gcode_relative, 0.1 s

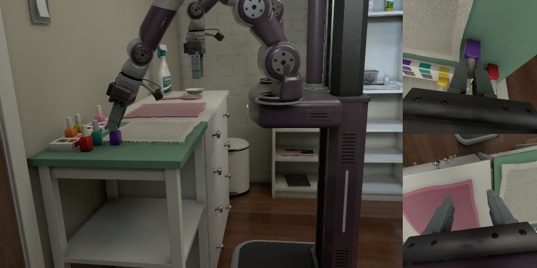R 339 -109 962, 0 0 -100, 0 100 0, 60. L 528 259 859, 43 2 -90, -5 100 0, 16. Base. Camera 106 1227 1086, 16 -95 -25, -99 -16 -4

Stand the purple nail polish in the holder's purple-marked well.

T2 G91 G1 X-0.1 Y-0.3 Z6.4 A0.0 B0.0 C0.0 S9.4
